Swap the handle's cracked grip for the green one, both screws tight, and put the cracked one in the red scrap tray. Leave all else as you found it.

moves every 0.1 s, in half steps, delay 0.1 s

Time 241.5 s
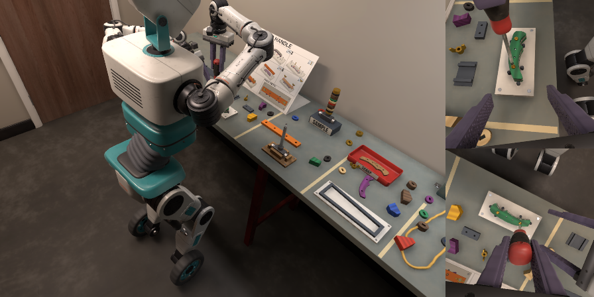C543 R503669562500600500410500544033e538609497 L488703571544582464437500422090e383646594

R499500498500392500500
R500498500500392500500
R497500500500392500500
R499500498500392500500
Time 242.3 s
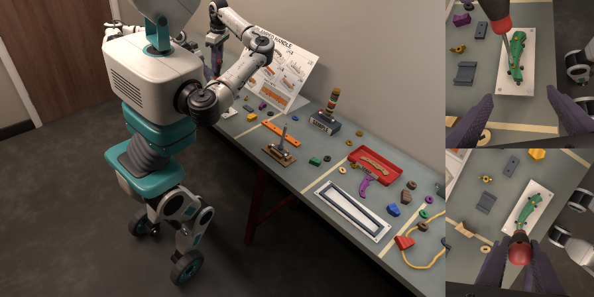C543 R502669562500600500474500404033e540614498 L488703571544582464437500422090e383646594

R502500499499392498500
R502498499499392498500
R499498498500392500500
R500500497500392500500
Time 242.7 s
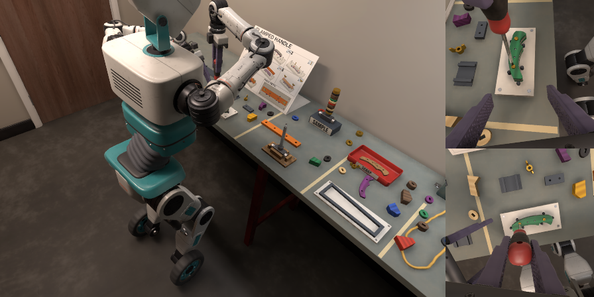C543 R502669562500600500544500410033e540616498 L488703571544582464437500422090e383646594

R503500497500392500500
R502500499500394500500
R500500500499406498500
R500500500499424498500
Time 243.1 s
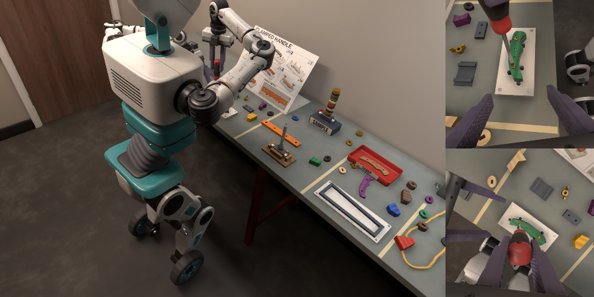C543 R502669561500600500597500478033e540617498 L488703571544582464437500422090e383646594

R500500500500456500500
hold
hold
R500500500500500500500
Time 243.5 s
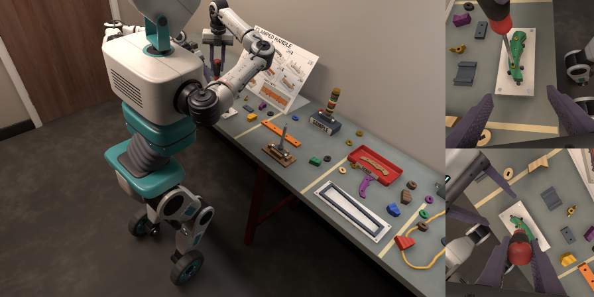C543 R502669561500600500600500497033e540618498 L488703571544582464437500422090e383646594

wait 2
R500502500
R500508500
R500512500
R500510500500504500500
R500508500500528500500
